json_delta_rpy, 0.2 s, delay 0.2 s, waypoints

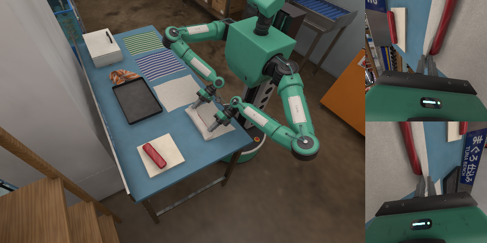R 480 41 48, 76 0 -65, 65 1 76, 8. L 484 231 47, 77 0 -64, -64 -1 -77, 9. Base. Camera 909 715 967, -27 -53 -80, -88 47 -1

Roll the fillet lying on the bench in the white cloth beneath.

{"right": {"position": {"x": 0.0, "y": 0.0, "z": 2.0}, "rotation": {"roll": -0.2, "pitch": -0.2, "yaw": 0.0}, "grip": 0.19}, "left": {"position": {"x": -0.4, "y": 0.2, "z": 0.1}, "grip": 0.20}, "base": {"forward": 0.0, "left": -0.4, "turn_left": 0.0}}
